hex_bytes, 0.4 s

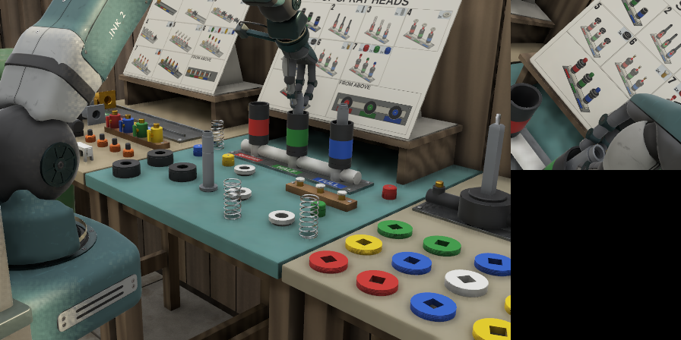R 90 262 1251, -1 100 4, 56 -3 83, 12, tips 15 31 124, 25 57 126, 6 60 125. Base. Camera 413, 0 32 95, 100 -1 0

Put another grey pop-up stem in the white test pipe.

7FE7FD81A800800800FF2800800800800800800800800800800800800
